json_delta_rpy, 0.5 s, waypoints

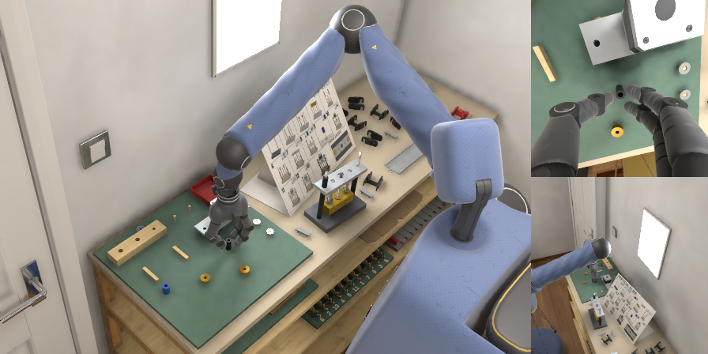R 663 17 908, 1 -5 -100, -30 -95 5, 19, tips 0 -22 177, 15 20 178, -15 19 178. Base. Camera -219 916 2334, 47 -56 -68, -73 -69 6

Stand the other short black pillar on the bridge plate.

{"arm": {"position": {"x": 3.2, "y": -1.3, "z": 22.2}, "rotation": {"roll": 0.7, "pitch": 0.3, "yaw": -20.2}, "grip": 0.13, "thumb": {"thumb_x": 0.0, "thumb_y": 0.5, "thumb_z": -0.1}, "index": {"index_x": 0.0, "index_y": -0.2, "index_z": 0.0}, "middle": {"middle_x": 0.0, "middle_y": 0.7, "middle_z": 0.1}}}
